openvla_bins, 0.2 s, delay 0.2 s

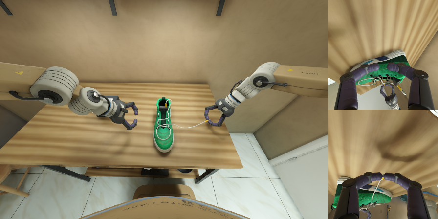R 230 63 586, -45 63 63, 38 77 -51, 1, tips 0 -10 130, 0 8 131. L -130 38 528, 43 26 86, 1 -96 29, 15, tips 0 16 130, 0 -16 131. Base. Head 0 48. Camera 521, 0 -67 -75

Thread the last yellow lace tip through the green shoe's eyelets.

125 135 136 129 131 124 0 128 128 128 128 128 128 128 128 128 128 128 128 30 128 128 128 128 128 128 128 128 128 128 128
